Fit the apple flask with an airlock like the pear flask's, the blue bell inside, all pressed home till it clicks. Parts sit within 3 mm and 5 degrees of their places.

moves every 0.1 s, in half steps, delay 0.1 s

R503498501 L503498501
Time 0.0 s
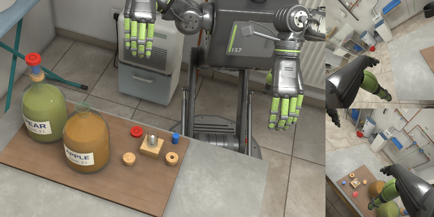C549 R501660448500600500499500400096t515488623i521606624m504606625r487607622l472604602e471649531 L580679410501600500502500600096t515512623i521394624m504394625r487393622l472396602e653652451

hold
Ri501500500r500489501l500498501
Ri502500500m501500500r500458494l502476507
Rm502500500r502437467l506446496 L502498503
Rm502500500r503451448l507440468
Ri501500500l505464455
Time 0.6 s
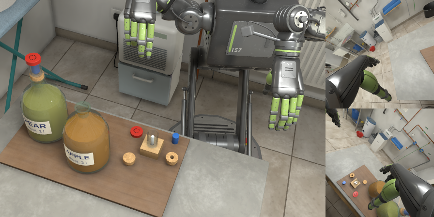C549 R501660448500600500499500400096t515488623i523606624m506606625r489542589l477548596e471649531 L580679410501600500503500600096t515512623i521394624m504394625r487393622l472396602e653652451

Rl501491466
Rl500501485
Rt500501500i500499500m500499500r500501495l500501494
R507516496t500512501i500485501m500488500
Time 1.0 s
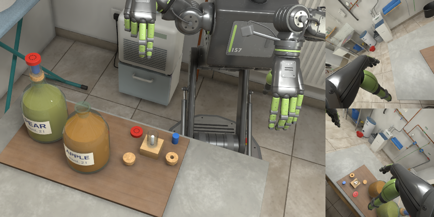C549 R501660448500600500499500400096t515488623i524605624m506606625r490539570l479539561e471649531 L580679410501600500503500600096t515512623i521394624m504394625r487393622l472396602e653652451

R516544484i500485501
R524568474500498500500t500514501i500488500m500488500
R526584468t500512500m500488500
R530590465500498500500t500506500i500495500m500490500
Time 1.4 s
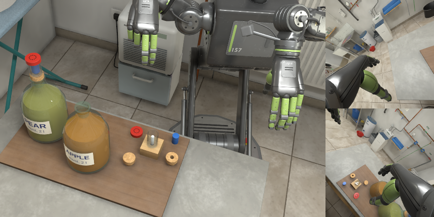C549 R504671444500600500499500400073t515503625i524589625m506592625r490540566l479539560e468652528 L580679410501600500503500600096t515512623i521394624m504394625r487393622l472396602e653652451

R530590465498496501500t500505500i500495500m500495500
R530588465t500506500
R531590467500498500500t501519499i500492500m500493499r500500497l500500498
R531590467500496500500t500505500i500496500m500496500r500500499l501500500
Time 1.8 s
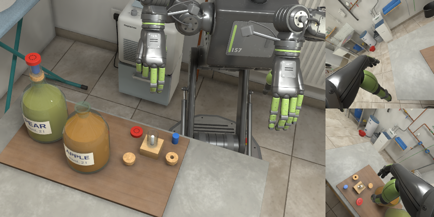C549 R511693435500600501502501400052t515515624i524582625m506583625r490540565l479539559e467654522 L580679410501600500503500600096t515512623i521394624m504394625r487393622l472396602e653652451

R530590465t500495500i500502500m500501500r500500501l500500501
R530588465497498499500l500500501
R530588465497496499500t500494500i500503500
R530590465
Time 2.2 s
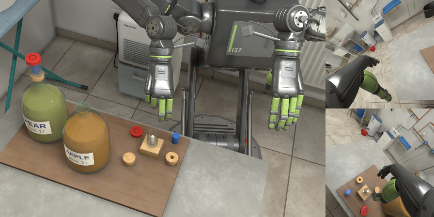C549 R517711429500600500504500400057t515511624i524583625m506583625r490540566l479539560e469652512 L580679410501600500503500600096t515512623i521394624m504394625r487393622l472396602e653652451

R530590465498498501500
R528590467498498501500
R525592469
R518584476497498499500
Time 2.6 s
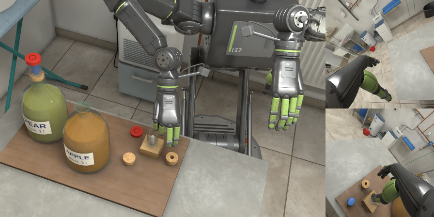C549 R523734421500600501506501400058t515510624i524584625m506584625r490540566l479539560e474651495 L580679410501600500503500600096t515512623i521394624m504394625r487393622l472396602e653652451

R510572486
R506546494
R502518499
hold
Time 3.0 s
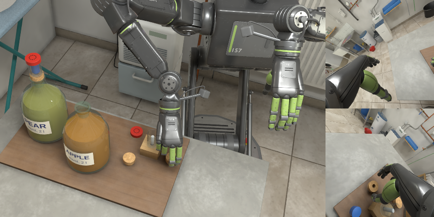C549 R524745419500600500507500400058t515510624i524584625m506584625r490540566l479539560e474656488 L580679410501600500503500600096t515512623i521394624m504394625r487393622l472396602e653652451

R501496502500500500500
hold
hold
R504506502
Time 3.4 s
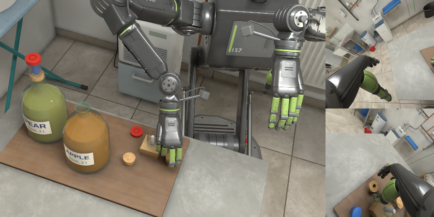C549 R524744419500600500507500400058t515510624i524584625m506584625r490540566l479539560e474656488 L580679410501600500503500600096t515512623i521394624m504394625r487393622l472396602e653652451

R507522503
R507528503
R504526502
R501516502
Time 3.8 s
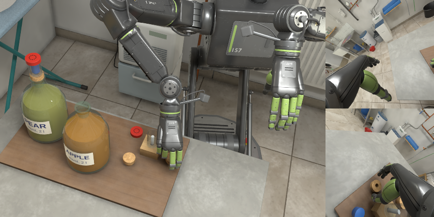C549 R525749419500600500507500400058t515510624i524584625m506584625r490540566l479539560e474660485 L580679410501600500503500600096t515512623i521394624m504394625r487393622l472396602e653652451

hold
hold
hold
hold
hold
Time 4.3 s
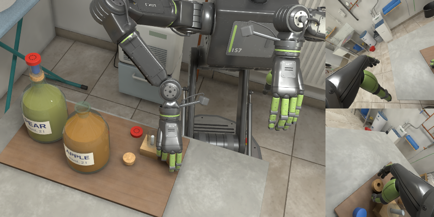C549 R525751419500600500507500400058t515510624i524584625m506584625r490540566l479539560e474660485 L580679410501600500503500600096t515512623i521394624m504394625r487393622l472396602e653652451

R502496503
hold
R502496503
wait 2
Rt500506500i500495500m500495500
hold
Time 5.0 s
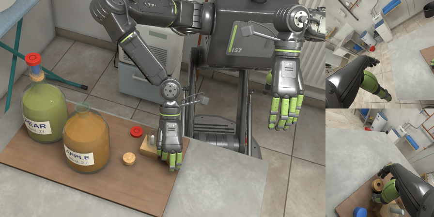C549 R525751419500600500507500400053t515513624i524581625m506581625r490540566l479539560e474660485 L580679410501600500503500600096t515512623i521394624m504394625r487393622l472396602e653652451

Ri500495500m500495500
Rt500504500i500495500m500495500
Rt500504500i500495500m500495500
Rt500504500i500495500m500495500
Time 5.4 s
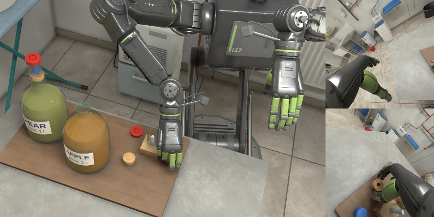C549 R525751419500600500507500400041t515518624i524575625m506575625r490540566l479539560e474660485 L580679410501600500503500600096t515512623i521394624m504394625r487393622l472396602e653652451

Rt500504500i500495500m500495500
Rt500504500i500495500m500495500
Rt500504500i500495500m500495500
Rt500499500i500498500m501500500
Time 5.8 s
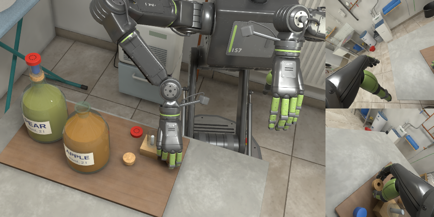C549 R525750419500600500507500400034t515521625i524570626m506570625r490540566l479539560e474660485 L580679410501600500503500600096t515512623i521394624m504394625r487393622l472396602e653652451

Rt501511498i499495499m500496499r500500499l500500499
Rt502523494i499491497m500491496r500500497l501500497
R503492501t502530491i499487496m499487495
R501472502t502528491r500500497l501501497
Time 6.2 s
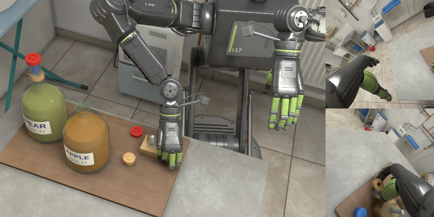C549 R525750419500600500507500400031t515523624i524569625m506570625r490540563l479539557e474660485 L580679410501600500503500600096t515512623i521394624m504394625r487393622l472396602e653652451

R497446499500502500500t502528491i498486496m500486495r500500497e502470525
R488418493500508500500m500486495r500500497l500500498e505460535
R475404488501512502500r500500497l500500498e505456543
R461400488500516500500
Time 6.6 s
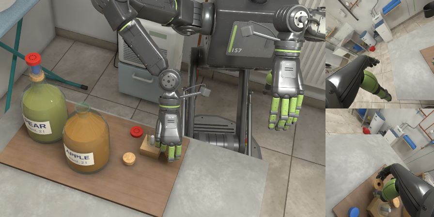C549 R521732417500600500500500400031t515523624i524569625m506570625r490540560l479540554e475652492 L580679410501600500503500600096t515512623i521394624m504394625r487393622l472396602e653652451

R450406490500518500500r500501497l500501498
R443410495500520500500
R438412501501520502500
R434414506501520502500t503528491r499501499l500501498
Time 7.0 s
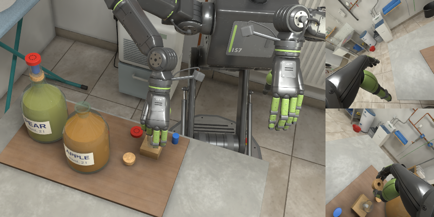C549 R510716416500600500488500401031t515523624i524569625m506570625r490541558l479541552e473648504 L580679410501600500503500600096t515512623i521394624m504394625r487393622l472396602e653652451

R435416510500520500500
R431418513500520500500
R428422515500518500500i498485496r500501499
R426426519501518502500
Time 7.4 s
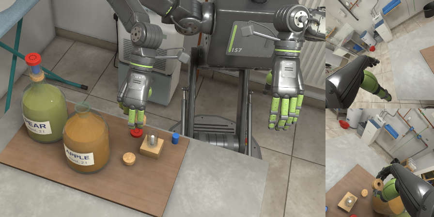C549 R494699418501600500474500404031t515523624i524569625m506570625r490542557l478542551e471649513 L580679410501600500503500600096t515512623i521394624m504394625r487393622l472396602e653652451

R421430519499520503500
R417438520499522503500
R412448520500522500500
R406464518500522500500
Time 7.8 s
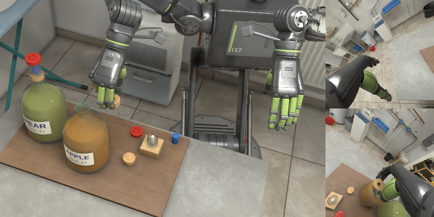C549 R476686421500600500459500409031t515523624i524569625m506570625r490542556l478542551e470649518 L580679410501600500503500600096t515512623i521394624m504394625r487393622l472396602e653652451

R403478517501520502500
R414494515501514502500
R434502513498510501500
R467502508
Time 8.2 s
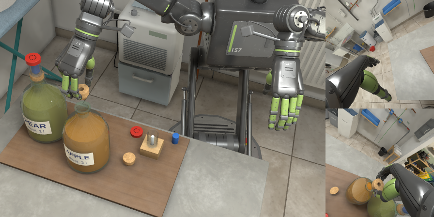C549 R457684424501600500449500414031t515523624i524569625m506570625r490542556l478542551e468653520 L580679410501600500503500600096t515512623i521394624m504394625r487393622l472396602e653652451

R492498503
R504496502501500502500 L504498502
hold
R504498499
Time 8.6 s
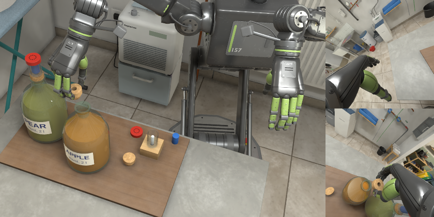C549 R456684424500600500448500414031t515523624i524569625m506570625r490542556l478542551e468653520 L580679410501600500503500600096t515512623i521394624m504394625r487393622l472396602e653652451

R509508496501500502500
R517514493
R522518493501500502500
R522516493499500503500
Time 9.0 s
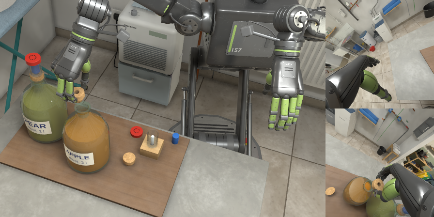C549 R458687423499600501448500414031t515523624i524569625m506570625r490542556l478542551e468652519 L580679410501600500503500600096t515512623i521394624m504394625r487393622l472396602e653652451

R514516495
R507516500
R503516501
R503514501
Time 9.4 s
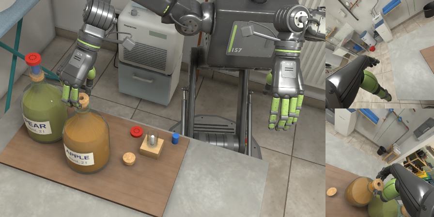C549 R460691422498600501448500414031t515523624i524569625m506570625r490542556l478542551e468653519 L580679410501600500503500600096t515512623i521394624m504394625r487393622l472396602e653652451

R504514502e493514497
R502514503e492514498
R501510502e494510499
R501506502e497506499
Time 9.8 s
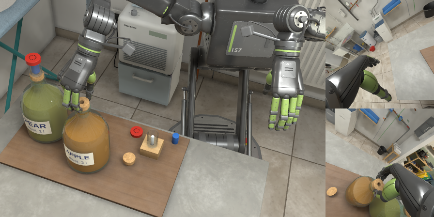C549 R460695422498600501448500414031t516523624i524569625m506569625r490542556l478542551e467655519 L580679410501600500503500600096t515512623i521394624m504394625r487393622l472396602e653652451

Re499504498
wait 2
Rt502520495i498490498m500490497r500501500
Rt500506499i500497499m500497499r500501500
Rt500499500i500501500m500501500r500499500
Rt500497500i500503500m500503500r500499500
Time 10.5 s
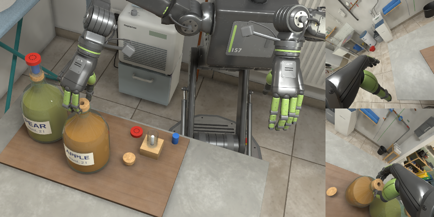C549 R460695422498600501448500414033t516522624i524570625m506570625r490543556l478542551e467656519 L580679410501600500503500600096t515512623i521394624m504394625r487393622l472396602e653652451

Rt500495500i500505500m500505500
Ri500506500m500506500r500499502l500499501
Ri500503500m500503500r500499506l500498505
Rt499500500r500499505l500499504
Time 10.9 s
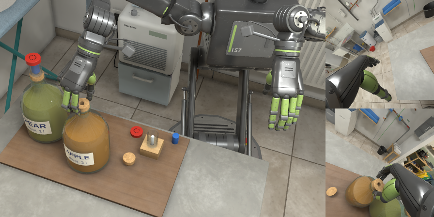C549 R460696422498600501448500414043t516517624i524576625m506576625r490541558l478541551e467656519 L580679410501600500503500600096t515512623i521394624m504394625r487393622l472396602e653652451

R504494502l501499506
R504482502t500501500r500500502
R504470502r500500502l501499504
R501472502r500500502l500500502
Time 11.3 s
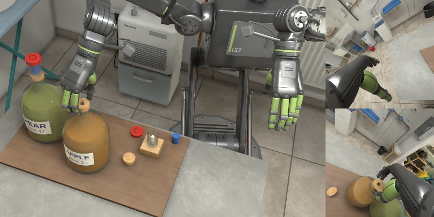C549 R460694422498600501448500414043t515518624i524576625m506576625r490540563l479539558e467654518 L580679410501600500503500600096t515512623i521394624m504394625r487393622l472396602e653652451

R503480501499500498500r500500502
Rr500500502
hold
hold
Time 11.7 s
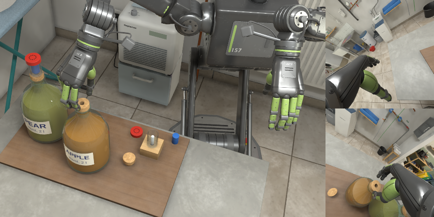C549 R460691422499600500448500414043t515518624i524576625m506576625r490540566l479539560e468653518 L580679410501600500503500600096t515512623i521394624m504394625r487393622l472396602e653652451

Rt500507500i500493500m500493500
R502496503t500512500i500488500m500488500
Rt500512500i500488500m500488500
Rt500501500i499499500m500499500
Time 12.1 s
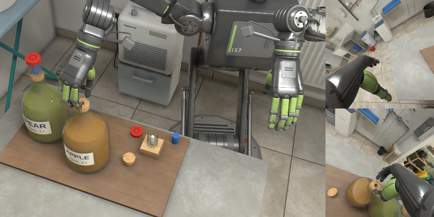C549 R460690422499600500448500414020t515529625i524564625m506564625r490540566l479539560e468653518 L580679410501600500503500600096t515512623i521394624m504394625r487393622l472396602e653652451

Rt500508498i499496499m500496499r500500499l500500499
Rt500504500i500496500m500496500r500500501l501500500
Rt500503500i500496500r500500501
Rt500503499m500498499r500500501
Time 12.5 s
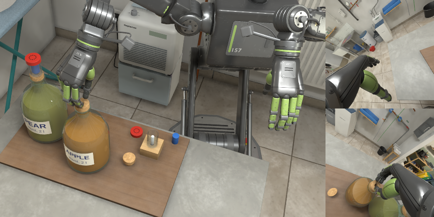C549 R460690422499600500448500414013t515533624i524561625m506561625r490540566l479539560e468653518 L580679410501600500503500600096t515512623i521394624m504394625r487393622l472396602e653652451

R501500502t501515495i499493498m500493497r500500497l500500498
R501506502t500504499i500497499m500498499r500500499l500500499
R504514502t501508498i499495499m500496499r500500498l500500498
R504516502t499491503i501504501m500504502r500500502l500500501
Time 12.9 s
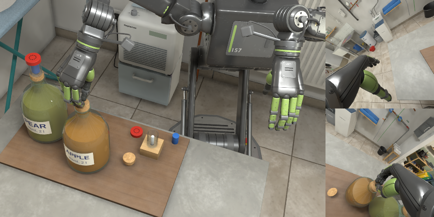C549 R460692421499600500448499415000t516542622i523556624m506557623r490540564l479539558e467654518 L580679410501600500503500600096t515512623i521394624m504394625r487393622l472396602e653652451

R501518502500500500500
R502524503t499491503i501506502
R501528504t499489503i501507502m500504502
R499532503t499488503m500504502
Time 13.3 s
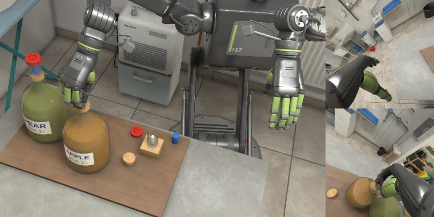C549 R460693422499600498448498414001t516541622i523557624m506559624r490540566l479539559e467655519 L580679410501600500503500600096t515512623i521394624m504394625r487393622l472396602e653652451

R499536503t499486504i501508503
Rt499484504m500505502
Rt499482504i502509503
Rt499481504i502510503m501505503
Rt499480504i502511503
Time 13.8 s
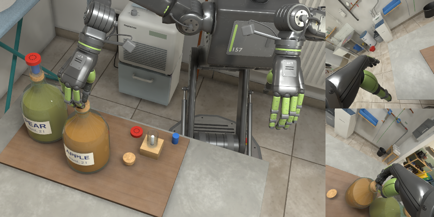C549 R460693422499600497448497414003t515540622i523557624m506560624r490540566l479539559e466656519 L580679410501600500503500600096t515512623i521394624m504394625r487393622l472396602e653652451

R498532501t499471503i502519502m501513502
R501512502t500455501i503535501m501528502
R501492502t500450498i502537499m500532500
R501476502t500466497i499514499m499520499
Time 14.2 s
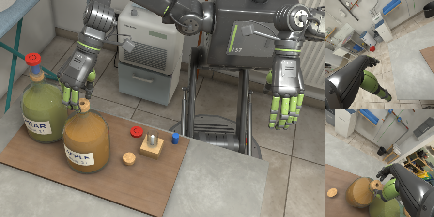C549 R460692422500600501448500415080t516495623i526592625m507588626r490540566l479539559e467655518 L579680409501600500503500600096t515512623i521394624m504394625r487393622l472396602e653653451

R510460501500498500500t501504500i498495500m499500499
R531464499500492500500t501518502i499490501m500492500
R551474497500482500500t501517502
R571492498500472500500t499509500i500497500m500496500
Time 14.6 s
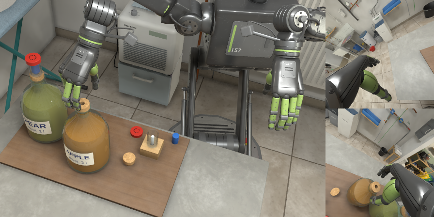C549 R465687421500600501454500411060t516508624i524583626m506583625r490540566l479539559e469651518 L580679410501600500503500600096t515512623i521394624m504394625r487393622l472396602e653652451

R584512499500466500500
R589530503500464500500
R587546511500464500500
R583560519500464500500
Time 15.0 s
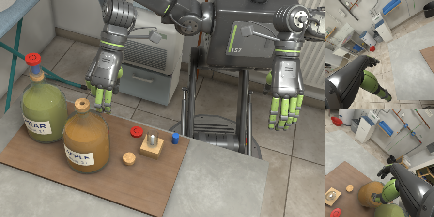C549 R483693422499600501478501402055t515512624i524582626m506582625r490540566l479539559e468654518 L580679410501600500503500600096t515512623i521394624m504394625r487393622l472396602e653652451

R578568522500464500500
R573574523501466497500
R567576525501466497500
R564580524500466500500
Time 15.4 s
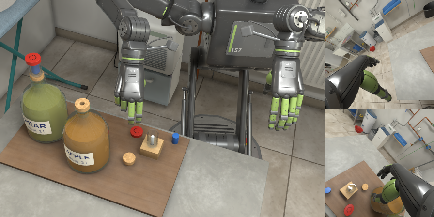C549 R501711427499600501508501400055t515512624i524582626m506582625r490540566l479539559e463663519 L580679410501600500503500600096t515512623i521394624m504394625r487393622l472396602e653652451

R561580522500468500500
R544574516500476500500e486544490
R527560511500484500500
R513534505
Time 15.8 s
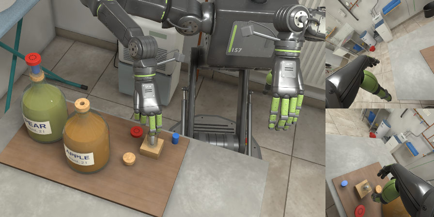C549 R509726430499600501524501403055t515512624i524582626m506582625r490540566l479539559e461671517 L580679410501600500503500600096t515512623i521394624m504394625r487393622l472396602e653652451

hold
R504498502
hold
R503500501
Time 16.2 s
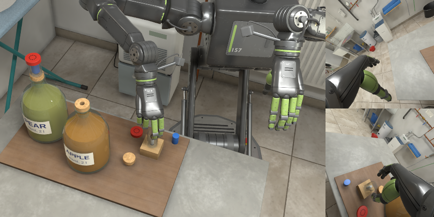C549 R509726430499600500523501403055t515512624i524582626m506582625r490540566l479539559e460672516 L580679410501600500503500600096t515512623i521394624m504394625r487393622l472396602e653652451

R504512499499500498500
R506526498
R506540501
R504544502500498500500
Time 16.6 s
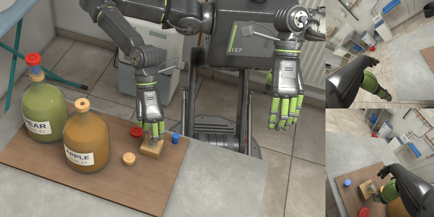C549 R510732430500600500524500403055t515512624i524582626m506582625r490540566l479539559e460673515 L580679410501600500503500600096t515512623i521394624m504394625r487393622l472396602e653652451

R504542502
R503532501
R503520501
R501510502
